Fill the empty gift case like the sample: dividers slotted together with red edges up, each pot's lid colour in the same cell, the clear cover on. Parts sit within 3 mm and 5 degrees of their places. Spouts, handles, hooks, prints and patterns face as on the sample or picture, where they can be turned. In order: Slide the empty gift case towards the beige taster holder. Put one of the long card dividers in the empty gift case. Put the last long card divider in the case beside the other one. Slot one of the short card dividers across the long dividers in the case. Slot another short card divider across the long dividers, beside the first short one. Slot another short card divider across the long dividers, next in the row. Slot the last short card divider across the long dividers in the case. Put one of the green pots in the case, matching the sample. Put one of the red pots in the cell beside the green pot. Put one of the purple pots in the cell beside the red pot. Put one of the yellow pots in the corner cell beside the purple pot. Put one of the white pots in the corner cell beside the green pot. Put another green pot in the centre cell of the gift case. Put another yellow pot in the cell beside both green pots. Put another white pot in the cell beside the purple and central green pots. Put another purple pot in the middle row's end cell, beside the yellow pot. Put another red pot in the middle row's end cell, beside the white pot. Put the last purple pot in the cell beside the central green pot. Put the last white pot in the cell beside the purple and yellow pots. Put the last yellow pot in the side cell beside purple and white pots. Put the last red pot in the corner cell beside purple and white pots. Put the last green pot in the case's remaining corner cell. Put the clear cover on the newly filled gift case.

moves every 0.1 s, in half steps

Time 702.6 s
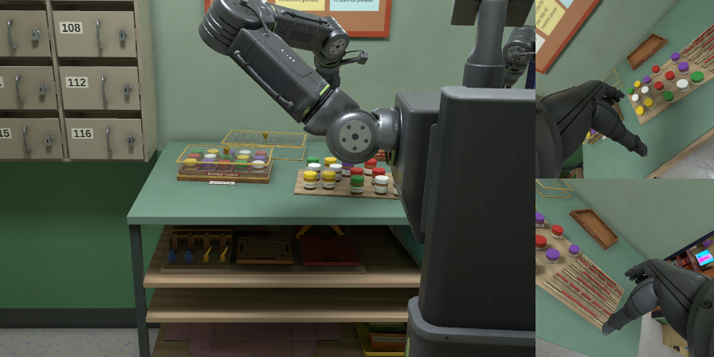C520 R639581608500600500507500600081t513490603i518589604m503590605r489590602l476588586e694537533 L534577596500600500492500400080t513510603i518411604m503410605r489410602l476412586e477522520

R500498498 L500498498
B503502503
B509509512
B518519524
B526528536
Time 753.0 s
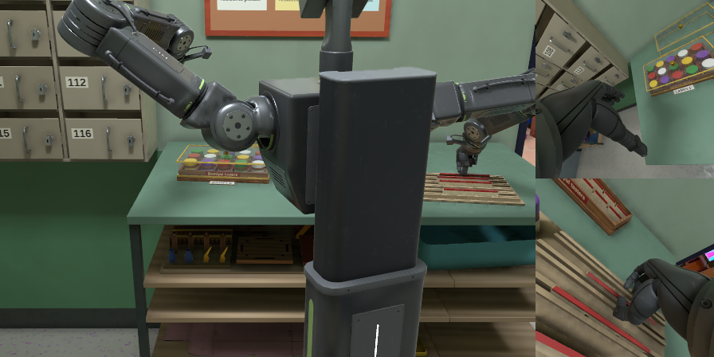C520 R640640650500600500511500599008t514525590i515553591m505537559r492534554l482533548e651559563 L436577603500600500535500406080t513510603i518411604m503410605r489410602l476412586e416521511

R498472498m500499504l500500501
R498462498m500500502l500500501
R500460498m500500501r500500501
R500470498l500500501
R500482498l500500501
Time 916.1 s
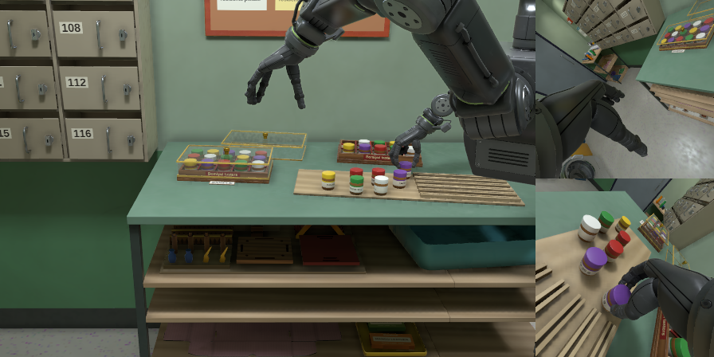C520 R598632652500600500400500501032t513515605i520560606m505560605r492534554l482533549e682550637 L500559524500600500586500450080t513510603i518411604m503410605r489410602l476412586e544504440

R500444498i499497499m500496499r500500498
R502428502500504500500t500510499i499496499m500495499r500500498l500500498e528492483
R510428524500514500500t500510498i499494499m500494498r500500498e526490480
R518440548500526500500t500512498m500493498r500500498l501500498
R529462587500542500500t500513497i500493498r500500498l501501498
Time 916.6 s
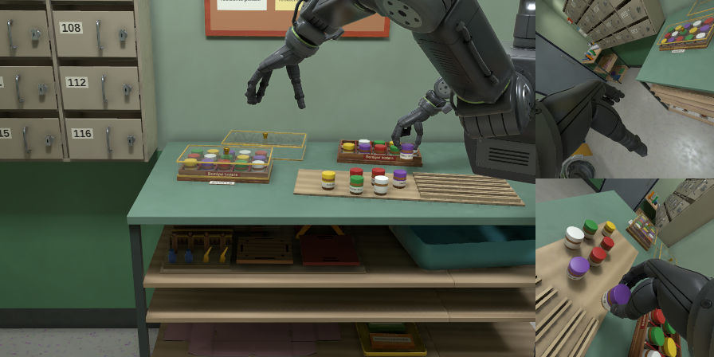C520 R599619658500600500401500511032t513516605i520560605m505560605r492534552l482533546e687548634 L500559524500600500586500450080t513510603i518411604m503410605r489410602l476412586e544503440

R538478617500556500500r500500498
R546490638500568500500r500500498l500500498
R550494649502576500500i499494499r500500498l500500498
R551498654502578500500
R551498654502578500500
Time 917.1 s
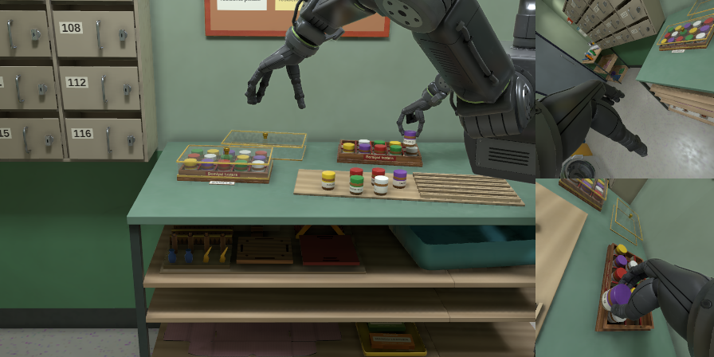C520 R609617688500600499419500559031t512516604i520560605m505560605r492534549l482534544e686547634 L501559524500600500586500450080t513510603i518411604m503410605r489410602l476412586e544503440

R547504634502568498500t501513498m500493498r500501499l500501499
R537508610502556498500
R526512572502538498500
R513510539
R505506515r499501499
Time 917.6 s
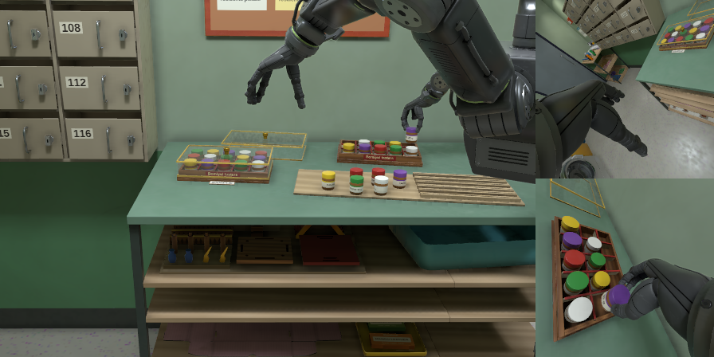C520 R615619707500600499442501581031t512516604i520560605m505560605r492535548l482535543e679550639 L500559524500600500586500450080t513510603i518411604m503410605r489410602l476412586e544503440

R504502503502504500500
R500500498502502500500
hold
hold
R498514500
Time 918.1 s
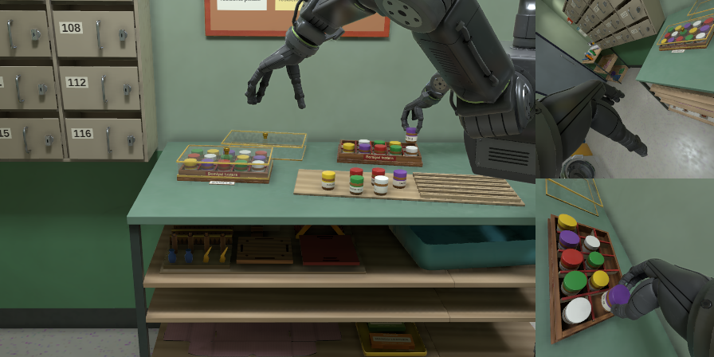C520 R615620708500600500443500582031t512516604i520560605m505560605r491536547l482535543e679551639 L501559524500600500586500450080t513510603i518411604m503410605r489410602l476412586e544503440

R498530502502498498500
R500552502
R502564500
R500554498500500500500
R503538496t502510498i499495499m500495498
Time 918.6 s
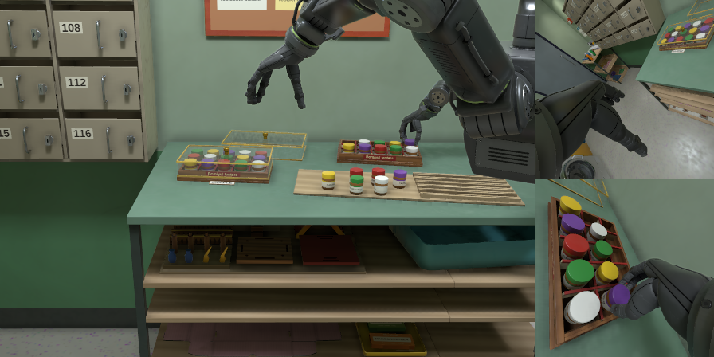C520 R615631708501600500442500582031t512516605i520560605m505560605r491536547l482535543e675554641 L500559524500600500586500450080t513510603i518411604m503410605r489410602l476412586e544503440

R501518496t501503500i500498500m500498500
Rt500499500i500501500m500501500
Rt499499500i500502500m500502500
R500500498t499499500i500502500m500502500
Rt500498500i500502500m500503500
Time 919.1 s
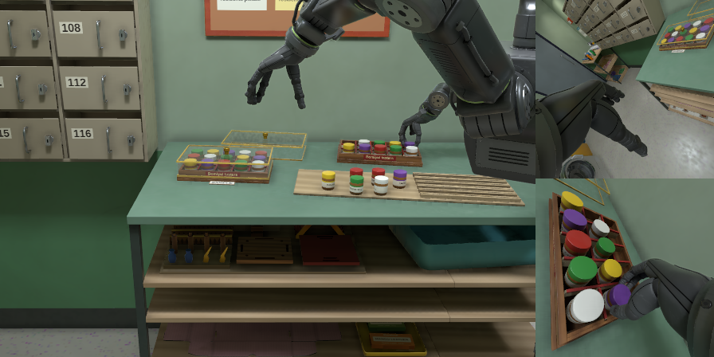C520 R615633708500600500442500582035t512514605i520562605m505562605r491536547l482535543e674554641 L500559524500600500586500450080t513510603i518411604m503410605r489410602l476412586e544503440

Rt500494500i500506500m500506500r500500501l500499501
Ri500507500m500507500r500499504
Rt500497500r500499503l500498504
Rr500499505
Rm501500500l501498503
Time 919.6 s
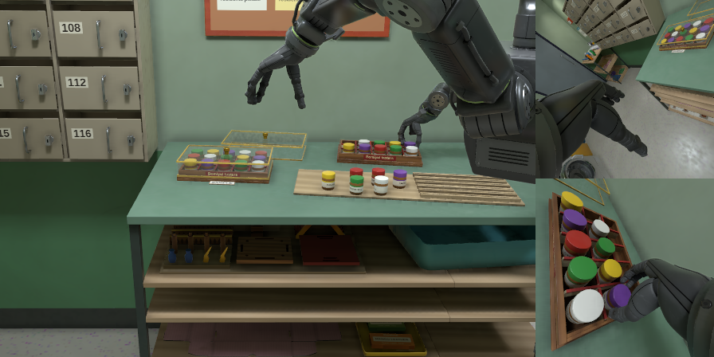C520 R615633708500600500442500582047t512509605i521569605m505569605r491534552l482533546e674554641 L501559524500600500586500450080t513510603i518411604m503410605r489410602l476412586e544503440

Rr500499504l501500504
R500496498
R501496496r500500502
Ri499500500
hold
hold
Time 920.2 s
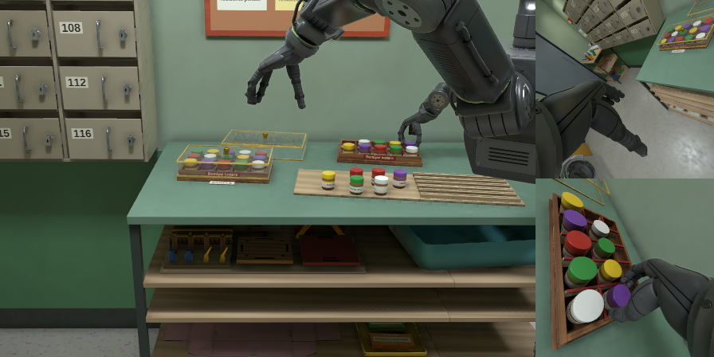C520 R615633708500600500442500582047t512509605i520569605m506569605r491534555l482533550e674554641 L501559524500600500586500450080t513510603i518411604m503410605r489410602l476412586e544503440

R501484496
R497472493500498500500
R486458475500486500500
R472456450500472500500
R457464421500454500500
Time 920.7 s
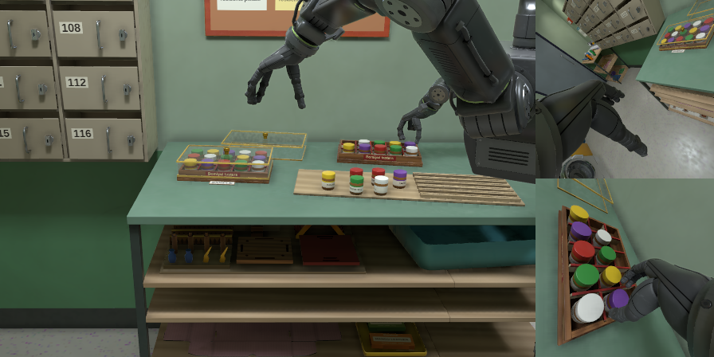C520 R613627705501600500437500577047t512509605i520569605m506569605r491534555l482533550e677552640 L501559524500600500586500450080t513510603i518411604m503410605r489410602l476412586e544503440

R443478398500440502500
R434490380500430502500
R426496369500422502500
R423498362498418500500
R422498360498418500500
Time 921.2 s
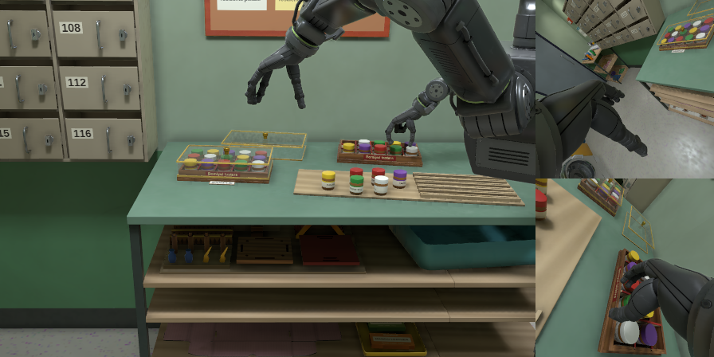C520 R599625680500600501407500537047t512509605i520569605m506569605r491534555l482533550e679550639 L501559524500600500586500450080t513510603i518411604m503410605r489410602l476412586e544503440

R422498360498418500500
R422498360498418502500
R423498362498418502500
R427500367498420502500
R436502383498430500500
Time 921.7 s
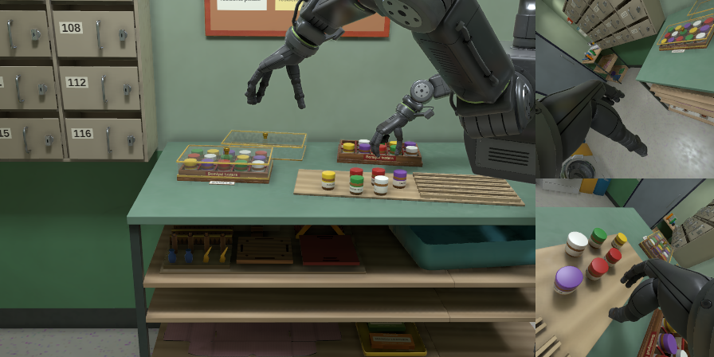C520 R583624651500600501403500478047t512509605i520569605m506569605r491534555l482533550e672555642 L500559524500600500586500450080t513510603i518411604m503410605r489410602l476412586e544503440

R448504403498444500500e445524523
R465506435498462500500e454514516
R480506464500478502500
R493504482
hold
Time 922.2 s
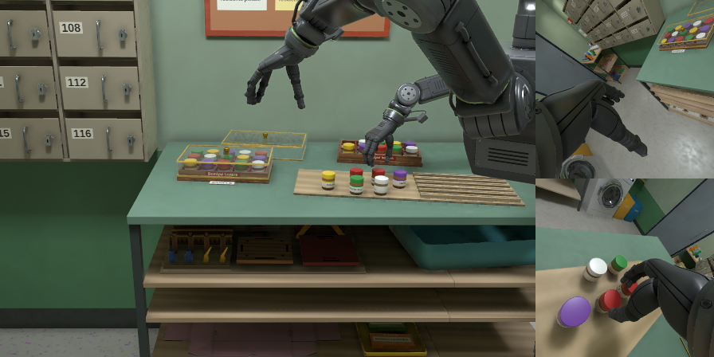C520 R575626638500600500413500451047t512509605i520569605m506569605r491534555l482533550e664558645 L500559524500600500586500450080t513510603i518411604m503410605r489410602l476412586e544503440

hold
hold
hold
R502508500
R502518502500500498500
R502532502
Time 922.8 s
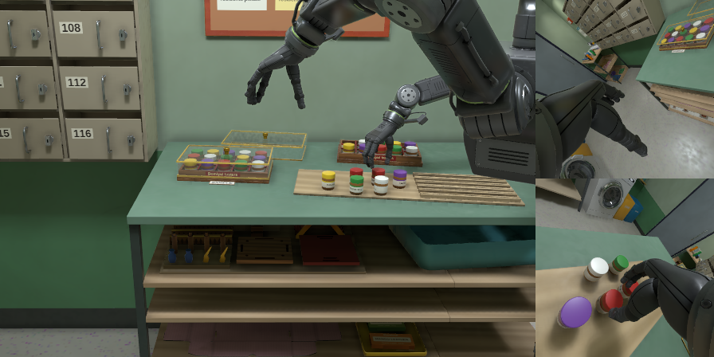C520 R575627637500600500413500451047t512509605i520569605m506569605r491534555l482533550e663558645 L500559524500600500586500450080t513510603i518411604m503410605r489410602l476412586e544503440

R500536500t500503500i500497500m500497500
R500532498t500505500i500495500m500495500
R500522498m500495500
R502510498t500504500i500495500m500495500
Rt500504500i500495500m500495500
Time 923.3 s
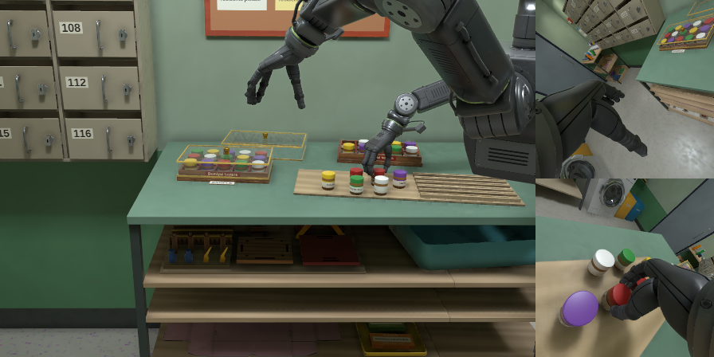C520 R575633638501600500413501451037t513514605i520564605m506563605r491534555l482533550e661560646 L500559524500600500586500450080t513510603i518411604m503410605r489410602l476412586e544503440

Rt500504500i500495500m500494500
Rt500500499i500495500m500499500
Rt500504499i500499500m500498499
R500496498t501510498i500498499m500497498r500500498l500500499
R500486498t501515498i500496499m499494498l500500498
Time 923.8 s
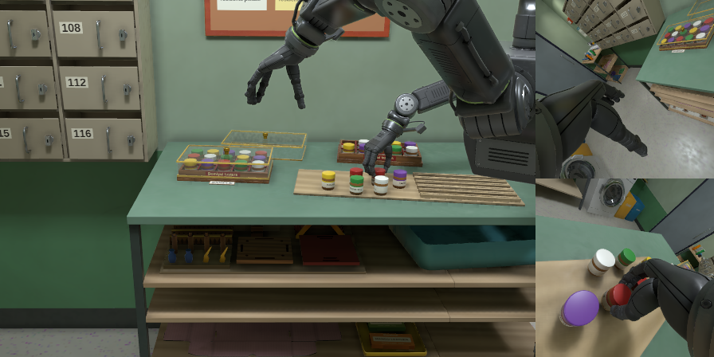C520 R575634638501600500413501451034t513515604i520561606m506561605r491534555l482533550e662560646 L500559524500600500586500450080t513510603i518411604m503410605r489410602l476412586e544503440

R500470498r500500497
R502448498i499493499m500493498l501500498
R502430502500502500500r500500498l501501498
R499428518500510502500r500500498
R495438540500522500500r500500498l500500498
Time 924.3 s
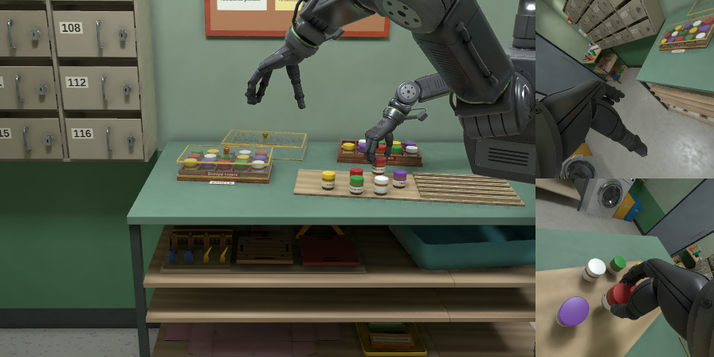C520 R575623639500600500412500453032t513516604i520561605m506561605r491534552l482534546e665557645 L500559524500600500586500450080t513510603i518411604m503410605r489410602l476412586e544503440

R491456574500538500500
R488474601500554500500r500500498l500500498
R485488627500566500500
R482494643500576500500
R481496651502580500500r500501498l500501499
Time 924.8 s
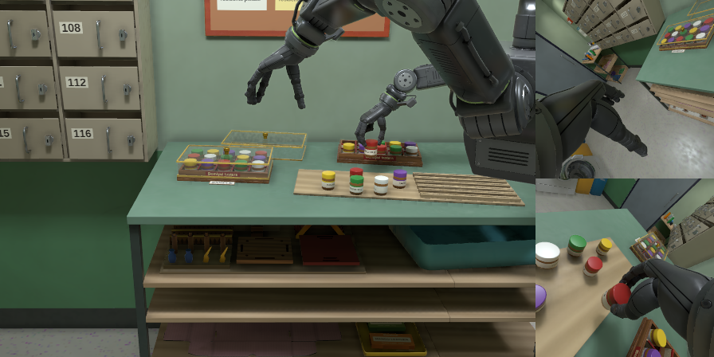C520 R572617661501600499400501491032t513516605i520561605m506561605r492534549l482534544e664557645 L500559524500600500586500450080t513510603i518411604m503410605r489410602l476412586e544503440

R480498653502582500500
R482498655502582500500
R482498655502582500500e430508514
R482498653504582501500e414508515
R482500647504580501500e403508511
